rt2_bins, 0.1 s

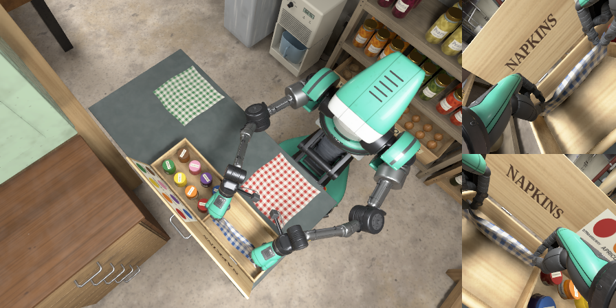R 767 -96 112, 5 10 -99, 98 17 7, 0, tips 15 37 124, 17 52 125, 7 45 62, -10 43 56, -22 42 51. L 765 96 109, 6 -2 -100, -97 25 -7, 0, tips 15 -37 123, 20 -51 124, 7 -45 62, -10 -43 56, -22 -42 51. Base. Camera 915 39 1264, -29 -24 -93, -73 68 5

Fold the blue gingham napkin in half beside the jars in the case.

0 126 128 127 128 128 128 255 128 128 128 128 128 128 128 128 128 128 128 128 128 128 128 126 128 127 127 130 128 255 128 128 128 128 128 128 128 128 128 128 128 128 128 128 128 128 128 128
